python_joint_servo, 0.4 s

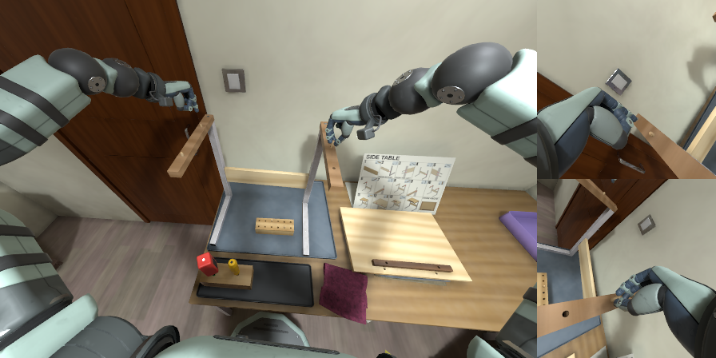R joints 133 39 74 94 58 -17 -64, 552 -131 531, 11 2 -99, 78 62 10, 2, tips 12 32 105, 20 46 105, 6 46 105, -8 34 54. L joints 137 49 56 78 39 -18 -63, 639 285 555, 29 -19 -94, -90 27 -34, 0, tips 18 -37 67, 14 -40 105, 5 -36 62, -8 -34 55. Torso joints 831. Base. Head 6 48. Camera 134 8 822, 67 6 -74, 10 -100 0
right.servo_j([2.328, 0.684, 1.288, 1.633, 1.015, -0.291, -1.117])
right.gripper.move(0.002)
right.move_thumb(0.012, 0.032, 0.105)
right.move_index(0.020, 0.046, 0.105)
right.move_middle(0.006, 0.046, 0.105)
right.move_ring(-0.008, 0.034, 0.054)
left.servo_j([2.395, 0.856, 0.974, 1.367, 0.688, -0.317, -1.092])
left.gripper.move(0.000)
left.move_thumb(0.018, -0.037, 0.067)
left.move_index(0.014, -0.040, 0.105)
left.move_middle(0.005, -0.036, 0.062)
left.move_ring(-0.008, -0.034, 0.055)
torso.move(0.831)
base.move(0.000, 0.000, 0.000)
head.move(0.097, 0.835)

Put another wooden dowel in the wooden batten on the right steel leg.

right.servo_j([2.337, 0.699, 1.292, 1.663, 1.020, -0.286, -1.102])
right.gripper.move(0.000)
right.move_thumb(0.012, 0.033, 0.104)
right.move_index(0.020, 0.046, 0.104)
left.servo_j([2.396, 0.856, 0.974, 1.369, 0.689, -0.316, -1.092])
left.move_index(0.014, -0.041, 0.105)
